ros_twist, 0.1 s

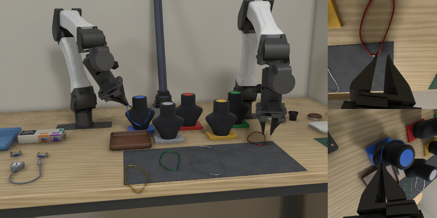R 148 -146 105, -5 50 -87, 14 86 49, 3. L 344 273 42, 2 -1 -100, 28 96 0, 20. Camera 1274 -144 389, -96 11 -27, 12 99 -2

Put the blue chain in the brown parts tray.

right_twist: {linear: {x: 0.024, y: 0.060, z: 0.155}, angular: {x: -0.03, y: -0.13, z: -0.02}}
right_gripper: {position: 0.002}
left_twist: {linear: {x: 0.000, y: 0.000, z: 0.000}, angular: {x: 0.00, y: 0.00, z: 0.00}}
left_gripper: {position: 0.020}
